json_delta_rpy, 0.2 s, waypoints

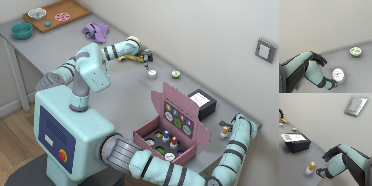R 630 -319 892, 8 42 -91, 95 26 20, 33, tips 13 17 105, 18 62 106, 4 63 105. L 709 283 848, 13 -24 -96, -87 -50 1, 55, tips 12 -6 104, 18 -73 105, 3 -73 105. Base. Camera -405 -879 2070, 50 56 -67, 74 -67 0

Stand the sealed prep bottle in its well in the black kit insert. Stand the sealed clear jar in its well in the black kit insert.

{"right": {"position": {"x": 17.9, "y": 11.0, "z": -10.0}, "rotation": {"roll": 0.0, "pitch": -0.6, "yaw": 5.0}, "thumb": {"thumb_x": 0.1, "thumb_y": -0.3, "thumb_z": 0.0}, "index": {"index_x": 0.0, "index_y": 0.1, "index_z": 0.0}, "middle": {"middle_x": 0.0, "middle_y": 0.1, "middle_z": 0.0}}, "left": {"position": {"x": 0.3, "y": 1.3, "z": -1.2}, "rotation": {"roll": 0.1, "pitch": -0.1, "yaw": 0.1}, "thumb": {"thumb_x": 0.1, "thumb_y": -0.2, "thumb_z": 0.0}, "index": {"index_x": 0.0, "index_y": -0.2, "index_z": 0.0}, "middle": {"middle_x": 0.0, "middle_y": 0.3, "middle_z": 0.0}}, "base": {"forward": 0.1, "left": -0.1, "turn_left": 0.0}}
